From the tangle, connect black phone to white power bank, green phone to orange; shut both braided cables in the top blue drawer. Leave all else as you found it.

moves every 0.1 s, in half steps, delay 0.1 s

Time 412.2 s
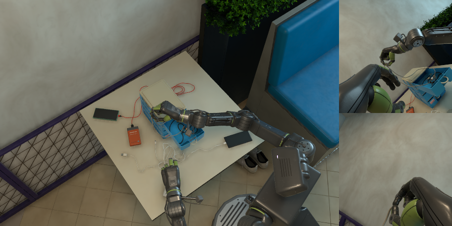C560 R474852449413549501455419538000t517538607i519550609m507546563r490543556l478542551e589888461 L500871393493574567508567426032t515477624i524430625m506430625r490460566l479461560e521869272

R536498492494502500500
R560500488492504500500
R578500484490506500500
R590502478488508500500t501511494i502489492e528530518
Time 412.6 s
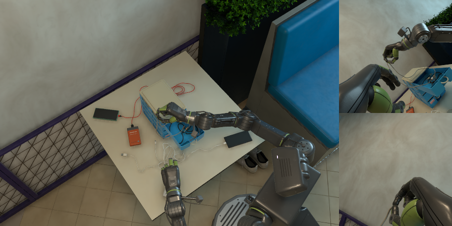C560 R483853447413549501456421543000t517538607i519550609m507546563r490543556l478542551e592892463 L500871393493574567508567426032t515477624i524430625m506430625r490460566l479461560e521869272

R596502476486508500500t502513492i503488490
R598502476486508498500t502515491i503486489e530516522
R598504476486508498500t502516490i503485488e526512518
R598504476486508498500t503518488i504483486e522512514
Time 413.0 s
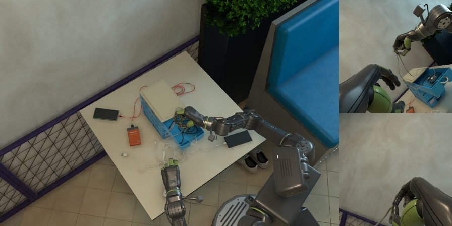C560 R503854442413550501459426553000t517538607i519550609m507546563r490543556l478542551e598898467 L500871393493574567508567426032t515477624i524430625m506430625r490460566l479461560e521869272

R596504476486508498500t503520487i504482485e516510510
R590504476486508498500
R578506480486508498500
R548504488490504498500
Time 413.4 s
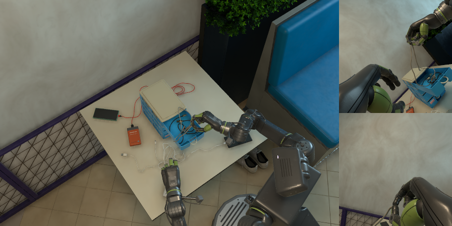C560 R522855437413550501462432563000t517539607i519550609m507546563r490543556l478542551e602901469 L500871393493574567508567426032t515477624i524430625m506430625r490460566l479461560e521869272

R518500496
Rt503518488i504483486
Rt502513492i503487490m500500499
Rt501510494i502490493
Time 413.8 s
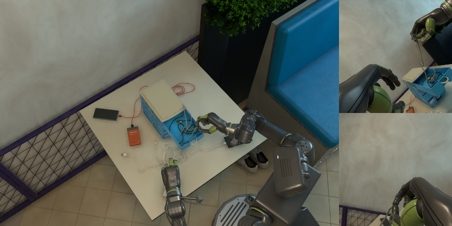C560 R526856436414551501462434565000t517539607i519550609m507546563r490543556l478542551e602902469 L500871393493574567508567426032t515477624i524430625m506430625r490460566l479461560e521869272

hold
hold
Ri502490492
hold
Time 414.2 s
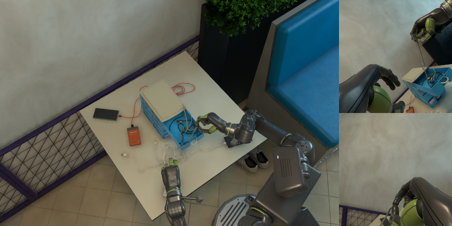C560 R526856436414551501462434565000t517538607i519550609m507546562r490543556l478542551e602901469 L500871393493574567508567426032t515477624i524430625m506430625r490460566l479461560e520869272

Rm500500501
hold
hold
R492504490506496498500
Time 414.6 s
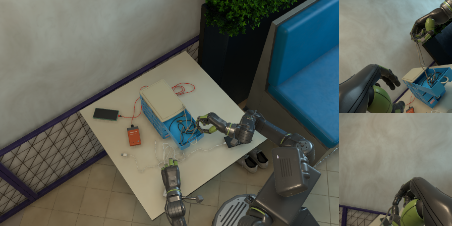C560 R526856436414551501462434565000t518539607i520550609m507546563r490543556l478542551e602901469 L500871393493574567508567426032t515477624i524430625m506430625r490460566l479461560e520869272

R480510478514492496500
R464518464522488494500
R454522454526484494500e488490494
R448526450528480492500
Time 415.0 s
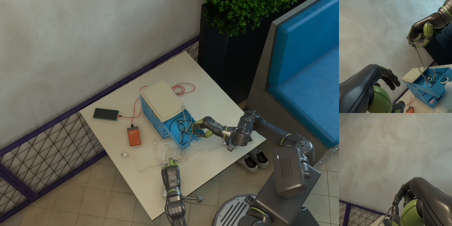C560 R521858431415553501456430557000t518539607i520550609m507546563r490543556l478542551e601901468 L500871393493574567508567426032t515477624i524430625m506430625r490460566l479461560e521869272

R448526450528480492500t501512493i502488491
R452524452528480492500t502514491i503487489
R458520458524482494500t502516490i503485488
R474514472516488496500t503517488i504484486
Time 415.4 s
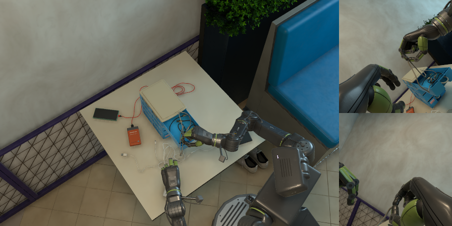C560 R508865420419559501444423531000t517539607i519550609m507546563r490543556l478542551e597899466 L500871393493574567508567426032t515477624i524430625m506430625r490460566l479461560e521869272

R488506486508494498500t503519487i505482485
Rt503518488i504483486
Rt502514492i503487490m500500499
R504498500t501510494i502490493
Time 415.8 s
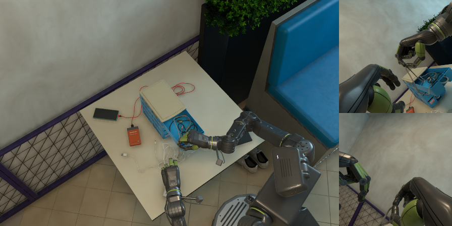C560 R505867417420560501442423525000t517539607i519550609m507546563r490543556l478542551e595898465 L500871393493574567508567426032t515477624i524430625m506430625r490460566l479461560e520869272

hold
hold
Ri502490492
hold
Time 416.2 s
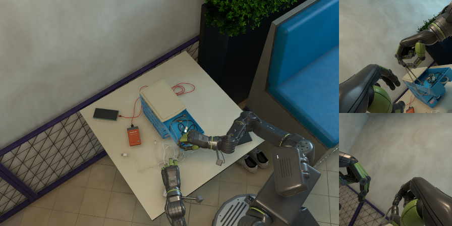C560 R505867417420560501442423525000t518538607i520550609m507546562r490543556l478542551e595898465 L500871393493574567508567426032t515477624i524430625m506430625r490460566l479461560e520869272

Rm500500501
hold
hold
R504500514496502498500e506496508
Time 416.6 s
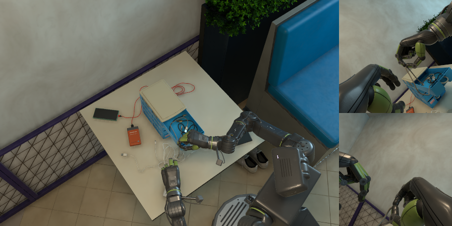C560 R505867417420560501442423525000t517538607i519550609m507545563r490543556l478542551e595898465 L500871393493574567508567426032t515477624i524430625m506430625r490460566l479461560e520869272

R504504532492506498500
R504508558484512496500
R504514576478518492500
R504518588476520492500
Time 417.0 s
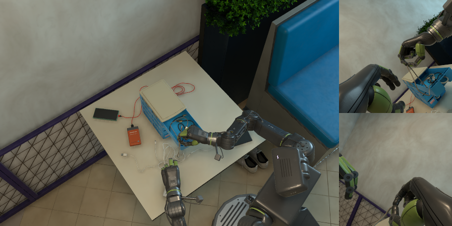C560 R505869425422562501442427535000t517538607i519550609m507546563r490543556l478542551e598899467 L500871393493574567508567426032t515477624i524430625m506430625r490460566l479461560e520869272

R502518594474522492500e526508518
R504518596474524490500
R504518594474524490500
R504518594474524490500
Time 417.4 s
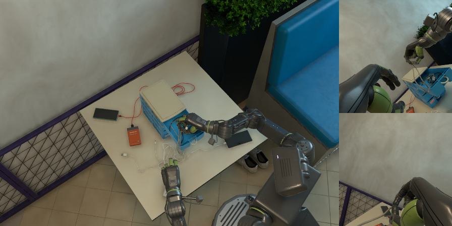C560 R506873445427568501445440557000t517538607i519550609m507546563r490543556l478542551e603901470 L500871393493574567508567426032t515477624i524430625m506430625r490460566l479461560e521869272

R504518594476524490500
R506520590480522486500
R506522586484520482500t502511493i503489492e508484512
R508522578488516478500t501510494i502490493e506474514
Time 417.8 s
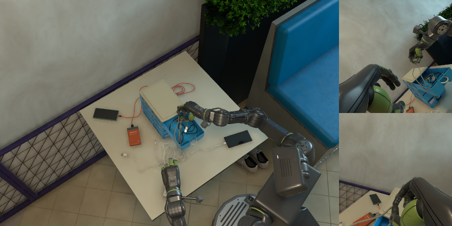C560 R506878463432574501451454574000t517538607i519550609m507546563r490543556l478542551e606901472 L500871393493574567508567426032t515477624i524430625m506430625r490460566l479461560e521869272

R508524570492512476500
R506530550498502480500
R506532528504494488500
R504536502510486498500
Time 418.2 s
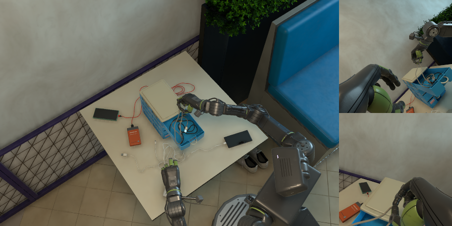C560 R508885478446584501449467579000t517538607i520550609m507546563r490543556l478542551e607897474 L500871393493574567508567426032t515477624i524430625m506430625r490460566l479461560e521869272

R504534490514480504500
R510532500512482500500
R520528520506490492500
R530522546500498482500
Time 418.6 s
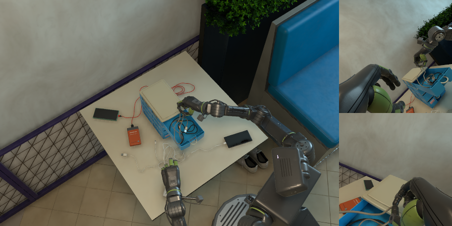C560 R509893478447585501440461570000t518538607i520550609m507546563r490543556l478542551e613902476 L500871393493574567508567426032t515477624i524430625m506430625r490460566l479461560e521869272

R540516566498504476500
R548508564500500476500t501511493i502489492
R554506552502494476500t501510494i502490493
R560502536506484480500
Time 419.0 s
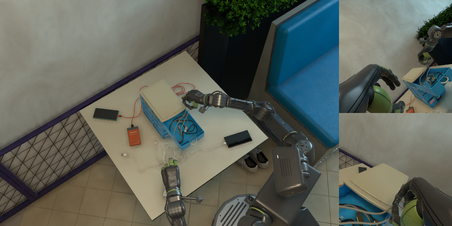C560 R516896489460591501435471570000t517538607i520550609m507546563r490543556l478542551e618899479 L500871393493574567508567426032t515477624i524430625m506430625r490460566l479461560e521869272

R562500520508476484500
R556500500510472488500e552488520
R542498486508474492500e538490514
R522498486504484496500
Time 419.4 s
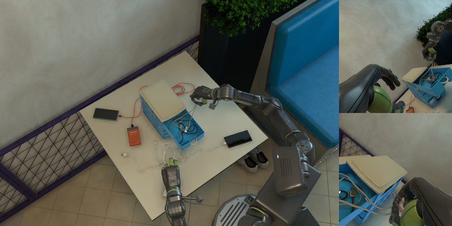C560 R530897493472596501420476556000t517538607i519550609m507546563r490543556l478542551e628896484 L500871393493574567508567426032t515477624i524430625m506430625r490460566l479461560e521869272

R508498492
R502498498
hold
hold
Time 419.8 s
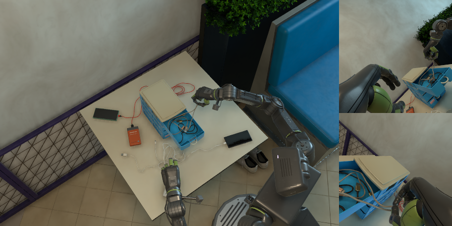C560 R532897492473596500417477552000t517538607i519550609m507546563r490543556l478542551e631896485 L500871393493574567508567426032t515477624i524430625m506430625r490460566l479461560e521869272

hold
hold
hold
R502498484500498500500
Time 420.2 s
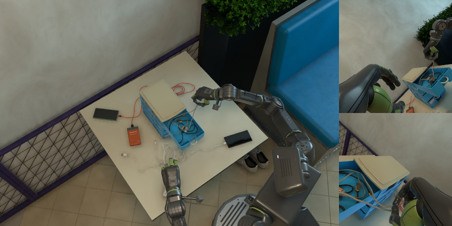C560 R532897492473596500418477552000t517538607i519550609m507546563r490543556l478542551e631896485 L500871393493574567508567426032t515477624i524430625m506430625r490460566l479461560e521869272

R500498464502494500500
R500498442504492500500
R500498428504490500500
R500500420502488500500
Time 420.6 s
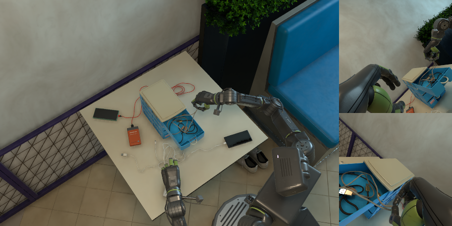C560 R531897483473596501415476548000t517538607i519550609m507546563r490543556l478542551e630896484 L500871393493574567508567426032t515477624i524430625m506430625r490460566l479461560e521869272

R500500420502486502500t502512492i503488491
R500502430504482500500t502514491i503487490
R500504442506480498500t502513492
R498510460506476496500t501511493i502489492m500500499
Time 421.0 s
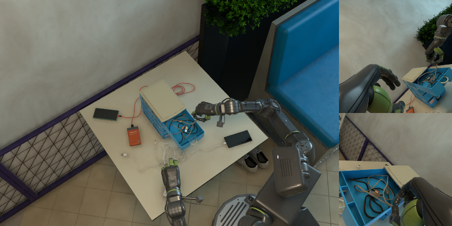C560 R531898467473596501410475537000t517539607i519550609m507546563r490543556l478542551e627898483 L500871393493574567508567426032t515477624i524430625m506430625r490460566l479461560e521869272

R492514474506472494500t501510494i502490493
R476522488506476492500
R458528494504480492500
R444534500502484490500
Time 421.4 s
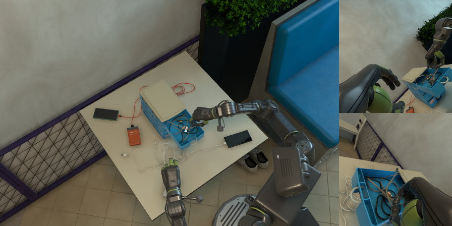C560 R527902462478598501404478519000t518538607i520550609m507546562r490543556l478542551e624899482 L500871393493574567508567426032t515477624i524430625m506430625r490460566l479461560e521869272

R442532502502488490500t501511493i502489492m500500501
R456524502502492494500t502513492i503488490
R474514502502494498500t502515491i503486489
R492506502t502514491i503487490
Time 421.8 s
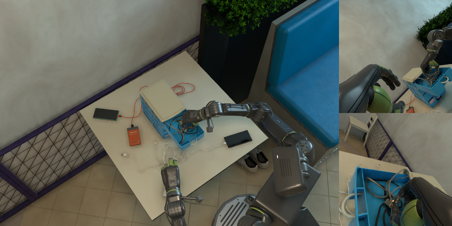C560 R516909462484599500402484510000t517538607i519550609m507545563r490543556l478542551e615898478 L500871393493574567508567426032t515477624i524430625m506430625r490460566l479461560e521869272

R500500500t501509494i502491494m500500499
hold
hold
Rt501509495i502492494m499500501
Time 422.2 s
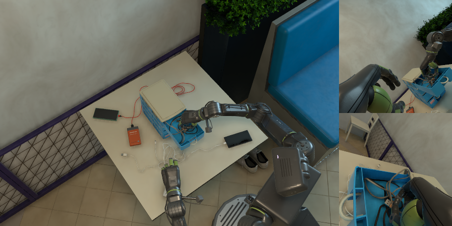C560 R515909463484599501402484510000t518539607i520549608m507545562r490543556l478542551e614898477 L500871393493574567508567426032t515477624i524430625m506430625r490460566l479461560e521869272

R502496500t500502499i500501497m499499503r500499502l501499501
Rt498489502i498517501m500497505r500499504l501498505
Rt498479501i497526500m500499507r500497508l501499506
Rt498479501r500499505l501498507
